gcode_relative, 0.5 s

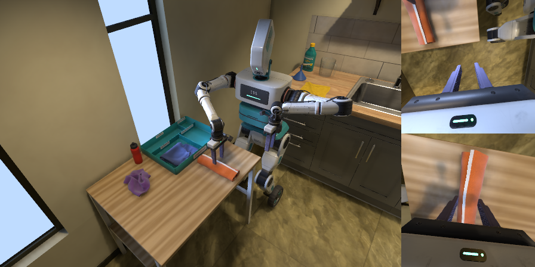R 522 -3 81, 0 0 -100, 100 0 0, 60. L 327 228 162, 9 -1 -100, -100 0 -9, 40. Base. Camera 1356 675 1132, -56 -55 -62, -65 75 -7

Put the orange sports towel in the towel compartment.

T1 G91 G1 X6.9 Y0.1 Z-32.8 A-0.1 B0.2 C1.5 S113.8
